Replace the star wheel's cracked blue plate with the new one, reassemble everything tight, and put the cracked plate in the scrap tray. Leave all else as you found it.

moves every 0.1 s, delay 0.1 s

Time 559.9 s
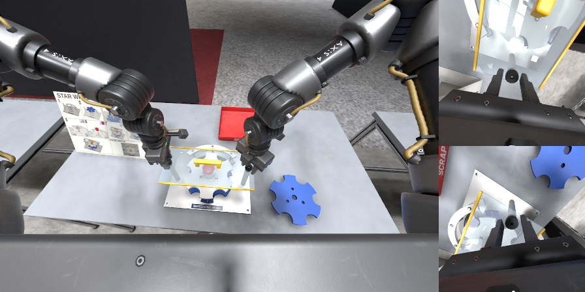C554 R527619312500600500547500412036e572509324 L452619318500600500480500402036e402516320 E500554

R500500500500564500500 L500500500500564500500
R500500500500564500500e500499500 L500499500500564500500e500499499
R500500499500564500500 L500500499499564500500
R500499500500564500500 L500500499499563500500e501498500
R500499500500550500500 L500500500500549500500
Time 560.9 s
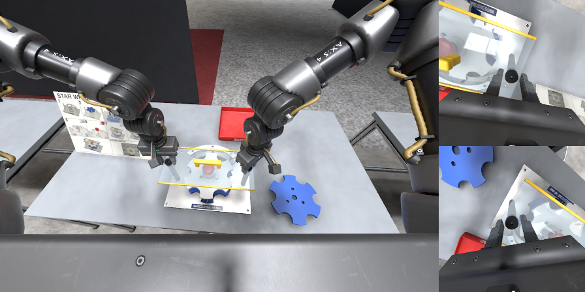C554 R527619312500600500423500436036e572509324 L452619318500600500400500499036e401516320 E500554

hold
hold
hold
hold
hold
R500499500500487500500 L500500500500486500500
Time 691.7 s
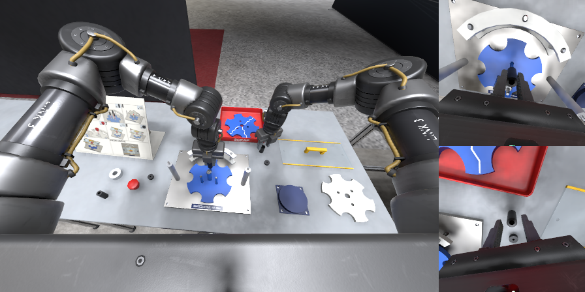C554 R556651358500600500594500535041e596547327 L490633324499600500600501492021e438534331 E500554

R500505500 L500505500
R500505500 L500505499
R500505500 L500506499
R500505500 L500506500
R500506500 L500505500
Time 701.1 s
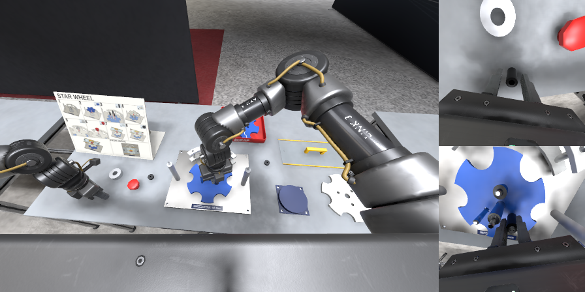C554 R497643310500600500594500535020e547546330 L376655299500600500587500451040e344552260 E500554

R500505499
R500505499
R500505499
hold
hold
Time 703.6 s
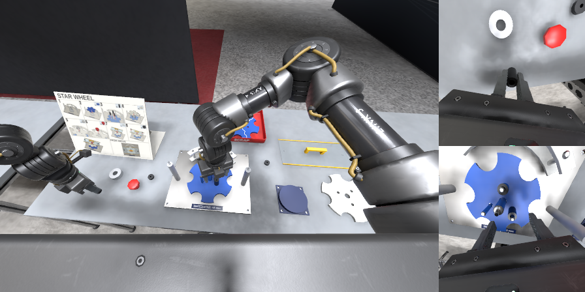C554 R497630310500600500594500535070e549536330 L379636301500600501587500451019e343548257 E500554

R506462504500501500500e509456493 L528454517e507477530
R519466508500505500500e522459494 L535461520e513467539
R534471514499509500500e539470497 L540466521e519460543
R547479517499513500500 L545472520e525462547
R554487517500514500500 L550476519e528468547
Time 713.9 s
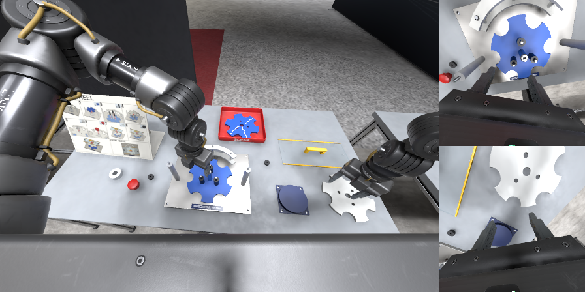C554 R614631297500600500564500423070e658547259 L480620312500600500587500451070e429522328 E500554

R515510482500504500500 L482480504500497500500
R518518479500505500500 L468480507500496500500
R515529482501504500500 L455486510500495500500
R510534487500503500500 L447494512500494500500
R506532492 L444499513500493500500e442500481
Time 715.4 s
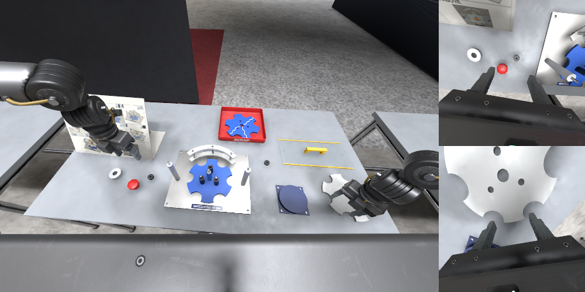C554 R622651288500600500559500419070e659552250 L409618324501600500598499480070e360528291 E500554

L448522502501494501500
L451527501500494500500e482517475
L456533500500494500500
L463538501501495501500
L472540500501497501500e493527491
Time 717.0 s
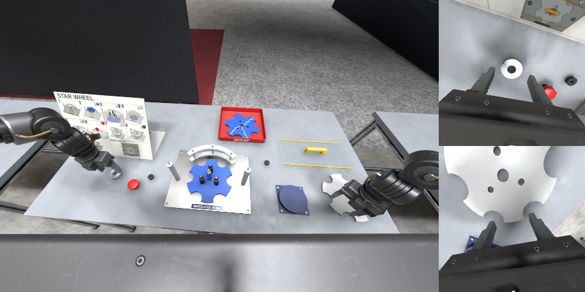C554 R622651288500600500559500419070e659552250 L378648324500600500600500492070e350548279 E500554

R501509499 L500511500
R502514499 L500518500
R501516499500501500500 L500521501
R500515499 L500519500
R500511499 L500514500
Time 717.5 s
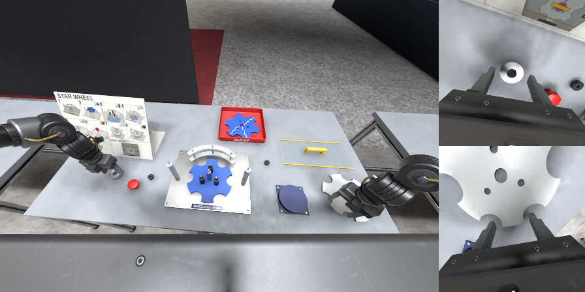C554 R622657287500600500558500418070e659553252 L378656324500600500600500492070e352552282 E500554

R500506500 L500508500
R500503500 L500504500
L500502500
hold
hold
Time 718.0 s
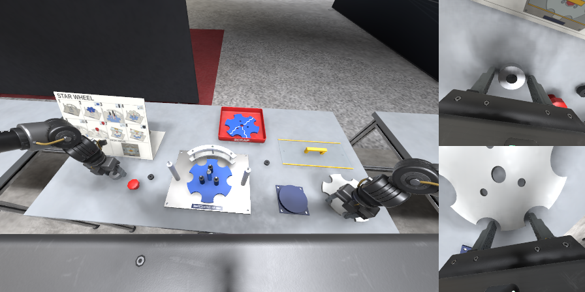C554 R623660287500600500558500418070e659554253 L378659324500600500600500492070e352553282 E500554

R500500500
hold
R500500500500500500460
R500500500500500500460
R500500500500500500460
R500500500500500500460
R500500500500500500490
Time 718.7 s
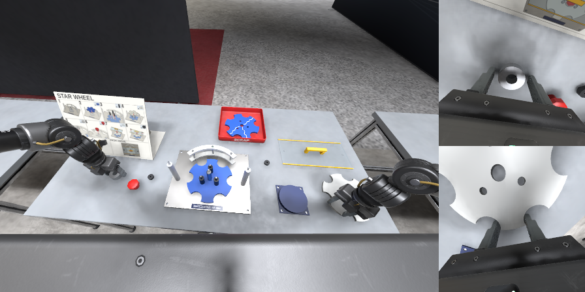C554 R623660287500600500558500418052e659554253 L378659324500600500600500492070e352553282 E500554

R500500500500500500490
R500497500500500500490
R501491500
R500480501
R498469502501499499500
R494459507501498499500
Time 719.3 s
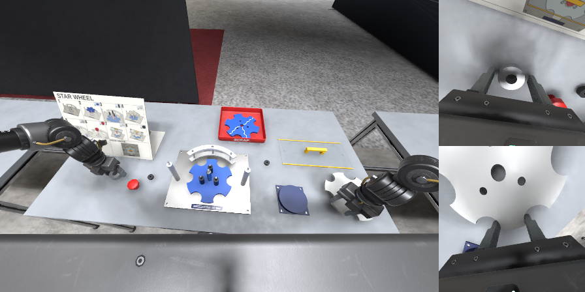C554 R622653287499600500558500418052e659552250 L378659324500600500600500492070e352553282 E500554

R490452514500497500500
R484451522500495500500
R478455528500493499500
R471462532500492499500e489481549 Le499500500
R465467535500491500500e484471555
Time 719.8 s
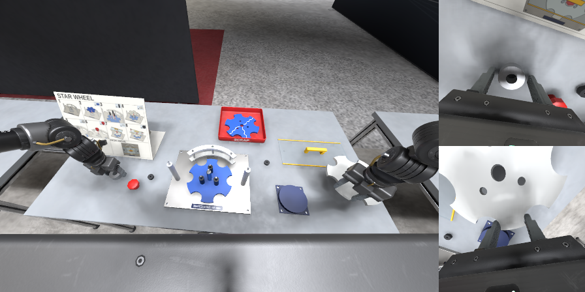C554 R613630298499600500565501424052e657546261 L378659324500600500600500492070e352553282 E500554

R462472534500491500500e477463557
R458476532500491499500e472463558
R455479529500491499500e466469557
R452483527500490500500e465476552
R449486524501490500500e462480549
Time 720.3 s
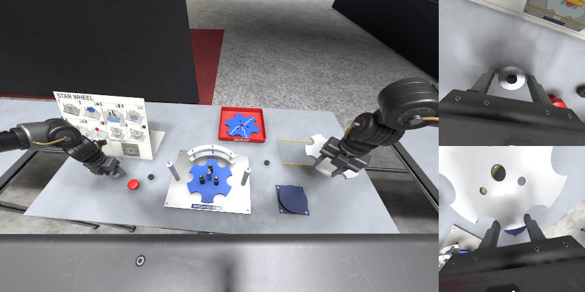C554 R592619314500600499577499436052e643530290 L378659324500600500600500492070e352553282 E500554

R447488521501490500500e459481546
R445489517501491500500e454484544
R444490513501491500500e452486540
R444492509501491500500e451488536
R444493505501490500500e450489532
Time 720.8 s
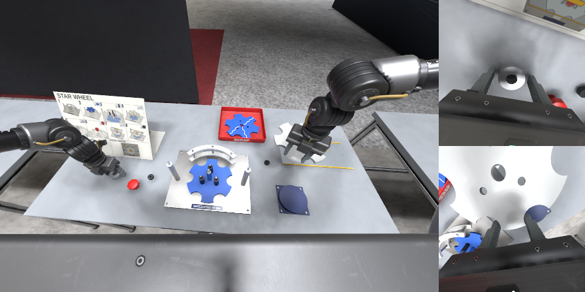C554 R564614322500600500586500449052e619522311 L378659324500600500600500492070e352553282 E500554

R443494501501490500500e447492530
R442494498501491500500e445492526
R443495494500491500500e444493522
R443496490500491500500e443493518
R444497486501491501500e443495514
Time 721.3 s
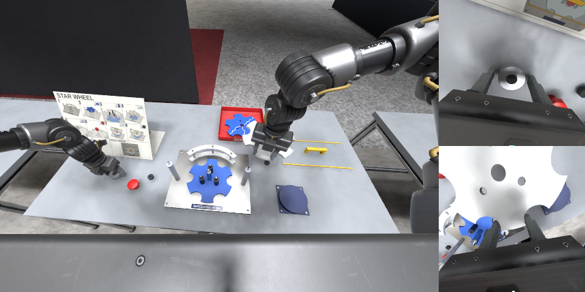C554 R535611321500600499593499464052e591519324 L378659324500600500600500492070e352553282 E500554

R445498482501491501500e442496510
R447498478501491500500e441496507
R448498475500492500500e441497503
R450499472500492500500
R451500469501491500500
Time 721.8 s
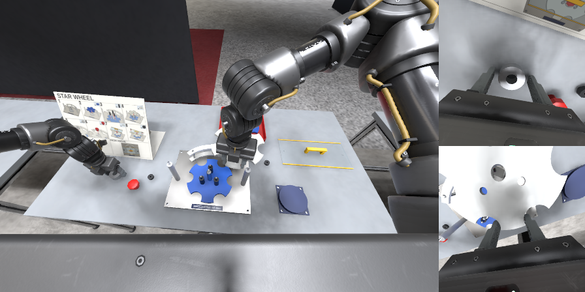C554 R507611309500600499598500479052e561517327 L378659324500600500600500492070e352553282 E500554

R455504467501491500500
R459511466501492501500
R469519472501494501500
R480524480500496501500
R490524490500498500500
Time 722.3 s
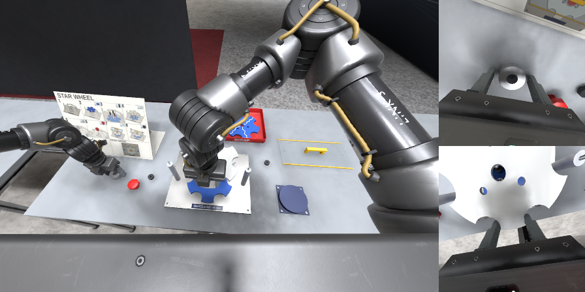C554 R489618294500600500600500491052e536524324 L378659324500600500600500492070e353553283 E500554

R497519496
R500512499
R501506500
R500503500
hold
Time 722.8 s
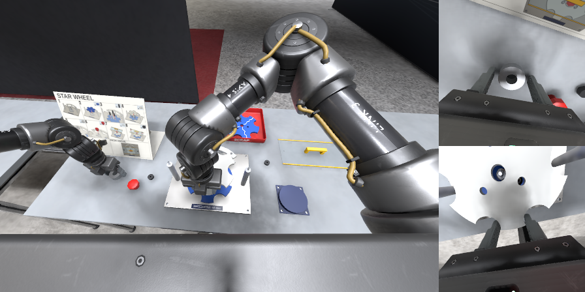C554 R488625293500600499600500492052e533529325 L378659324500600500600500492070e352553282 E500554

hold
hold
R501499500502500500500
R501501500
R501503500
R500504500
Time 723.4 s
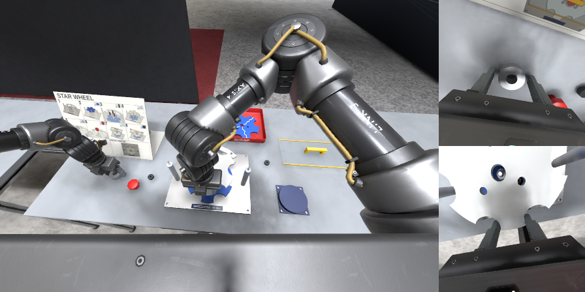C554 R488625293500600500600500492052e533530325 L378659324500600500600500492070e352553282 E500554

R500505500
R500505500
R500505500
R500504500e500501501
R501505500e500501501
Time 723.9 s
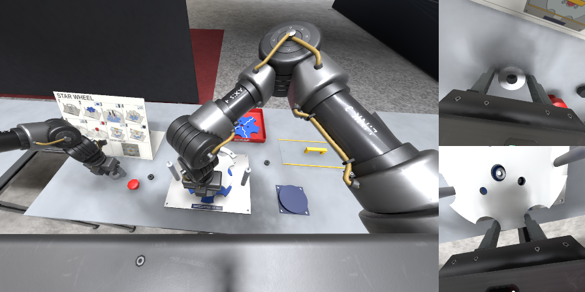C554 R488628293500600500600500492052e532532325 L378659324500600500600500492070e352553282 E500554

R501505501e500501501
R500505500e499502501
R500505500e499503501
R500505499e499503501
R500505500e498503500
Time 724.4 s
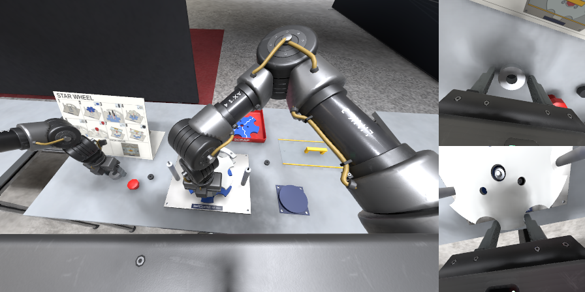C554 R488631293500600500600500492052e532534325 L378659324500600500600500492070e352553282 E500554

R500505500e499503501
R500504500e498503500
R500504500e498503500
R500505500e498503500
R500505500e498505500
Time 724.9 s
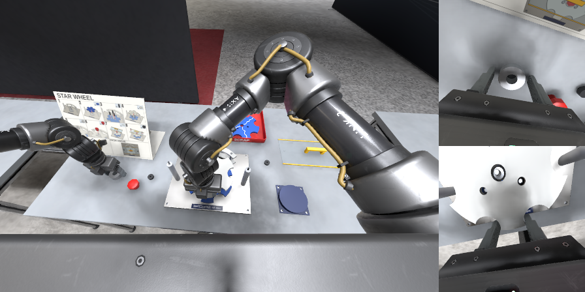C554 R488634294500600500600500492052e531536325 L378659324500600500600500492070e352553282 E500554

R500505500e498505500
R501505500e500503501
R501505500e500502501
R501505500e500503501
R500504500e497503499
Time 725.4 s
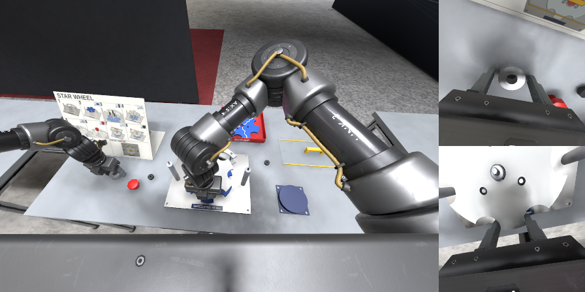C554 R488637293500600500600500492052e531539325 L378659324500600500600500492070e352553282 E500554

R500504499e497503499
Re499500500
hold
hold
R500500501500500500518 L500499500500500500460
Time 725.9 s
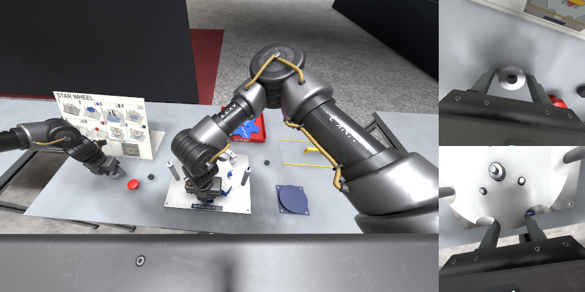C554 R488638293500600500600500492052e531540325 L378659324500600500600500492070e352553282 E500554

L500500500500500500460
L500500500500500500460
L500500500500500500460
L500500500500500500490
L501500500500500500490
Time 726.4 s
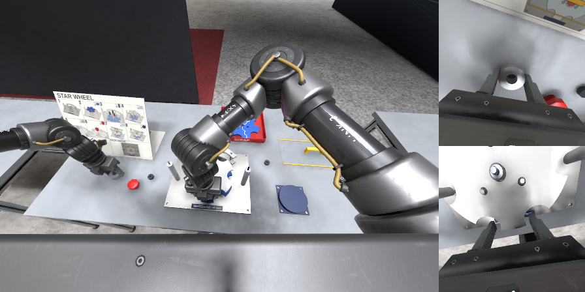C554 R488638294500600500600500492070e531540325 L378659324500600500600500492051e352553282 E500554

R501496499 L501497500500500500490
R501490499 L500491499
R502480501 L501480499
R505469502500501500500 L503468499
R514463506500505500500 L508457500
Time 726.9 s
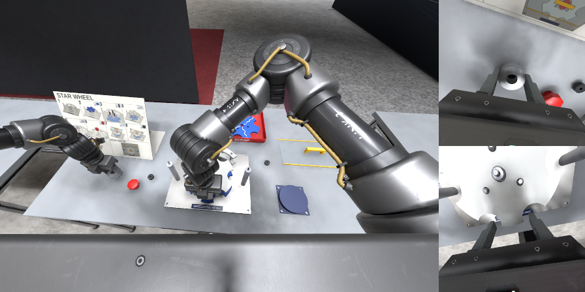C554 R489631294500600500600500491070e533534325 L379652324500600500600500492051e351550280 E500554

R527462511500509500500 L515451499e499478496
R540467517500513500500 L523451498e502477502
R548474521499515500500 L531454497
R551482523499516500500e561482504 L539460497
R552488523500517500500e562486501 L544466497e515474522
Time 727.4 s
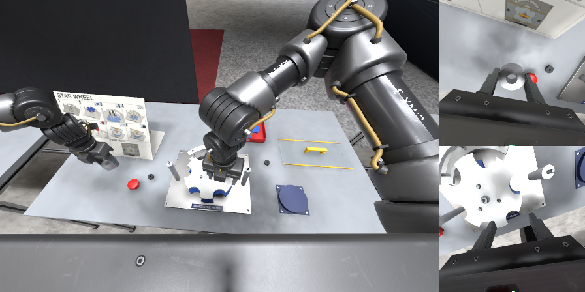C554 R508616303500600500595500469070e557521328 L391629323500600501600500492051e352540281 E500554

R552490524500518500500 L548471496e519472527
R553493524500518499500 L551475496e525470531
R554495524500517499500 L553479495e530471533
R554496524500517500500 L554482495e535474535
R554498524500517500500 L554485495e537480534
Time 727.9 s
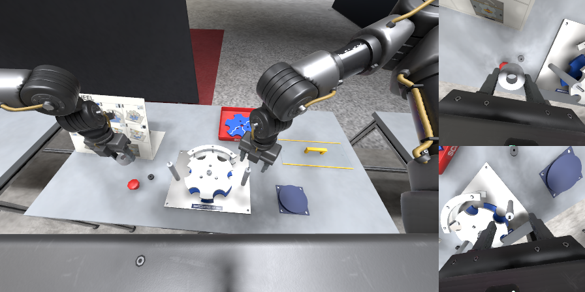C554 R535612315499600500581500442070e590518324 L416617321499600501600501492051e366525297 E500554

R553499524500518500500 L555488495e541485535
R554500524500518499500 L555491495e544485534
R553500524500518499500 L555492496e548487532
R553502524500518500500 L555493496e551489530
R554503524500518500500e537500474 L556495495e553491528
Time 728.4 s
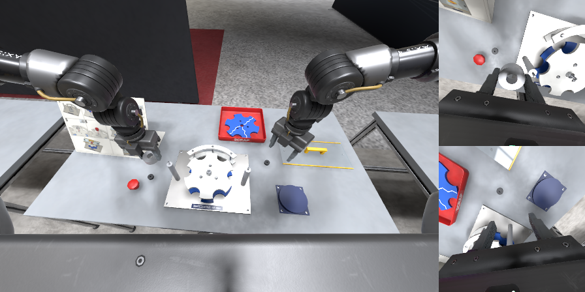C554 R562612327499600500559500419070e617521312 L444612319499600500600501492051e389518314 E500554

R554504524501517499500e531498476 L556496495e555492524
R553505524501517499500e527503478 L555497495e556494520
R552507524500517500500e525510481 L555499495e556497517
R552509524500518500500e521511484 L556500496e556499514
R552512524501518499500 L553506496e555504512
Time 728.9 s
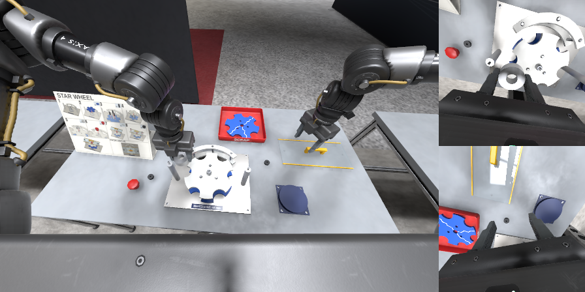C554 R589615340499600499531500405070e631524301 L473611317500600500600500492051e418515325 E500554

R551516524501517499500 L548513496e550511510
R550520523501516500500e511520495 L538520496e540518509
R547524522500516500500 L524524498e528520507
R543529520500515499500 L512523500
R537536518500513499500 L504518500
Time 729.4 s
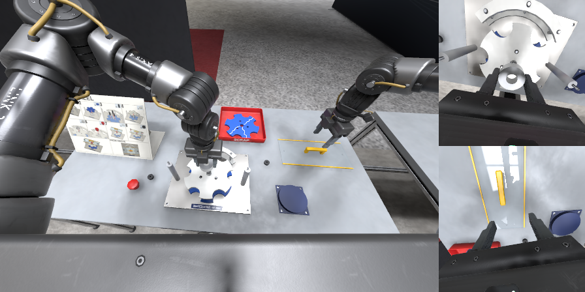C554 R614626351499600499503499400070e635533299 L489621315499600500600501492051e437523329 E500554

R528538514501509499500 L500512500
R517536509501506499500 L499506500
R508529505 L499503499
R503522502501501500500
R500514501501501500500
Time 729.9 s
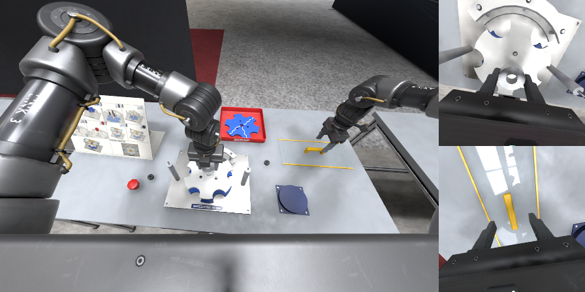C554 R623643355500600500493500400070e634543303 L489624315500600500600500492051e438527329 E500554

R499508500 L500499500
hold
R499501500
hold
hold
R500501500500500500475 L500500500
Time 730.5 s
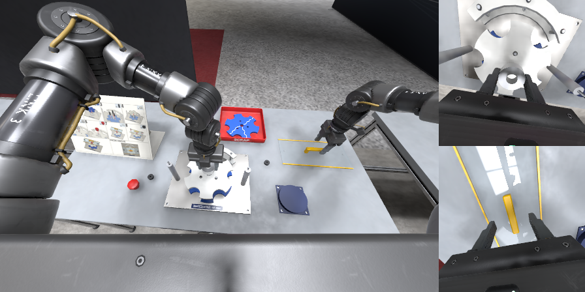C554 R623645355500600500492500400070e634544303 L490624315500600500600500492051e438527329 E500554

R500503500 L500502499
R500504500 L500504499
R500505500e501507500 L499505499
R500505500e501509499 L499505500
R500506500 L500505500
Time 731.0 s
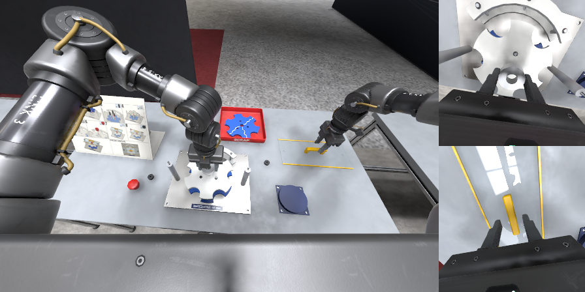C554 R623647355500600500492500400045e634547303 L489627315500600500600500492051e438528330 E500554

R500506500 L500505500
R499506500 L500505500
R500505500 L500505500
R500505500 L500505500
R500505500 L499505499
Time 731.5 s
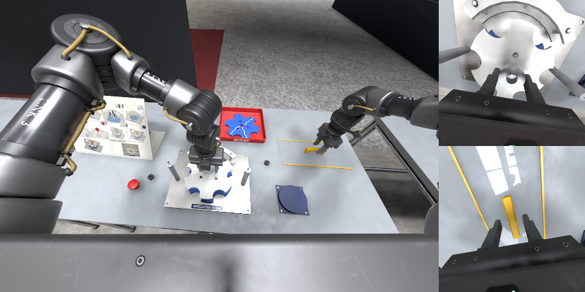C554 R623651356500600500492500400045e633549303 L490629315500600500600500492051e439531330 E500554

R500505500 L500505499
R500505500 L500505500
R500505500 L500505500
R499505500 L500505500
R499505499 L500505500
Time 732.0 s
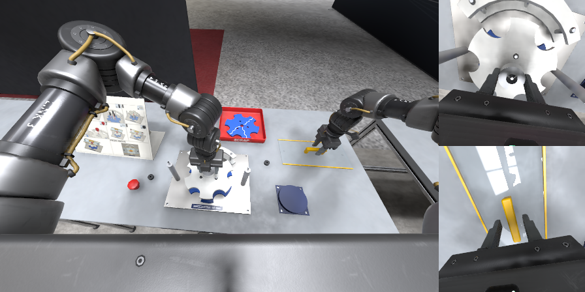C554 R623653356500600500492500400045e633551304 L490632315500600500600500492051e439533331 E500554

R500504499 L500505500
L500505499
R500501500 L500506499
L499506500
L499504500
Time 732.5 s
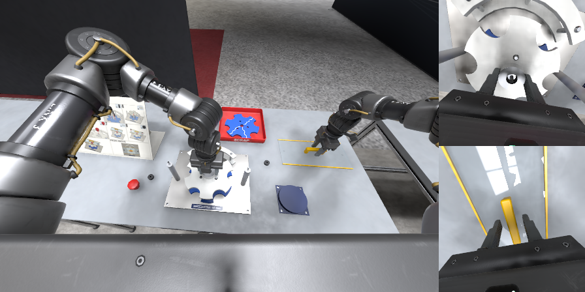C554 R623655355500600500492500400045e633552304 L490635315500600500600500492051e439536331 E500554

R500499500
hold
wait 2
L500500500500500500519
hold
hold
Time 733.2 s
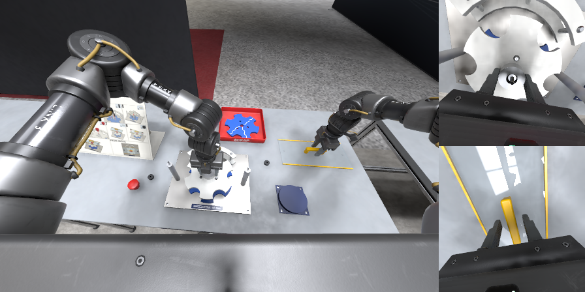C554 R623654356500600500492500400045e633552304 L490636315500600500600500492056e439536331 E500554

hold
hold
hold
L500497500
L500491500
L499481500
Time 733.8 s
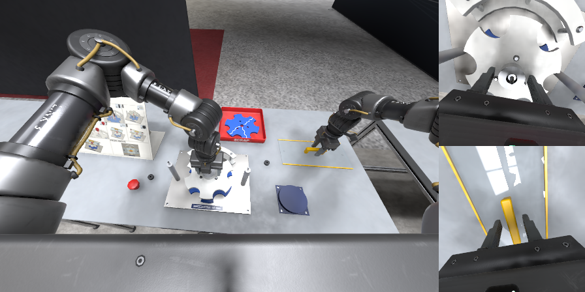C554 R623655355500600500492500400045e633552304 L490634315500600500600500492070e439535331 E500554

L498472500
L493466502
L483464505499499500500e477467492
L469468508499498500500
L457475510500498500500
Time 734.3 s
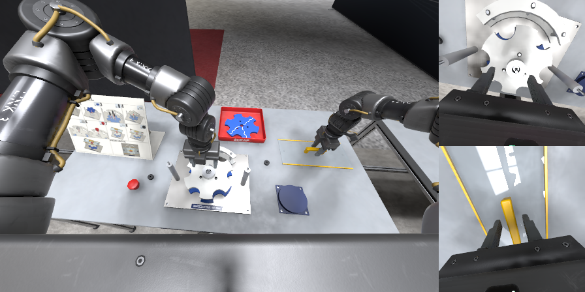C554 R623654356500600500492500400045e632552304 L483618317500600500600500494070e429521328 E500554

L449482511500498500500
L445488509500498500500
L443493506499497500500
L443496503e442498479
L443498500500497500500e445499475
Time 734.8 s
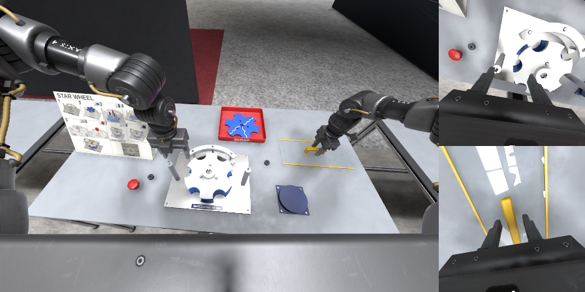C554 R623654355500600500492500400045e633552304 L456612321501600500600499498070e400517320 E500554

L443501497
L444505494500497501500
L444508492500497501500
L446513490500497501500
L448518487500498500500e456518464
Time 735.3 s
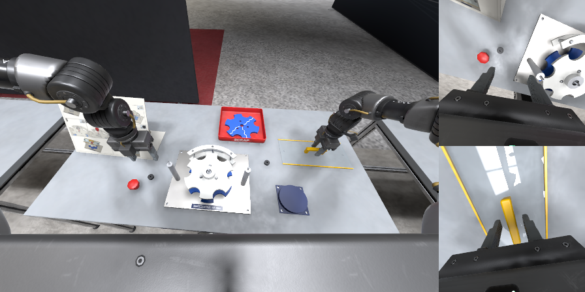C554 R623654355500600500492500400045e633552304 L427615318500600500600500502070e373523304 E500554

L453526486500498500500
L458533485500498500500
L466540486500498501500
L474545489
L484544493
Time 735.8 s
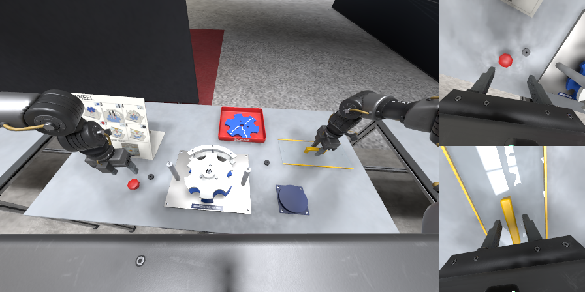C554 R624654356500600500492500400045e633552304 L408633311500600500600500505070e358537290 E500554

L491538496500499500500
L496528498e498524499
L498519499
L499513499
L500507500
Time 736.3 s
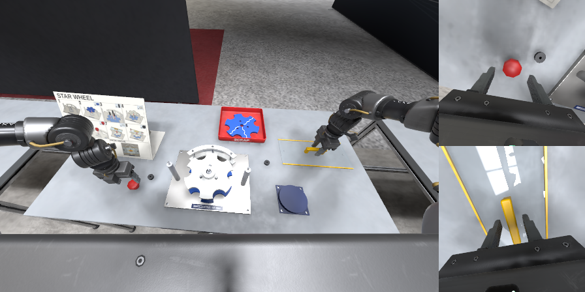C554 R623654356500600500492500400045e633552304 L405647310500600499600500506070e356547289 E500554

L501503500
hold
L500500500
hold
hold
L500504500
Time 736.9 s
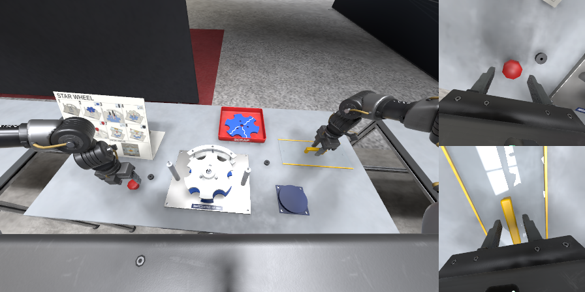C554 R623654356500600500492500400045e633552304 L405648310500600500600500506070e356548289 E500554

L500510501
L501515501
L500518501
L500516500
L500511500
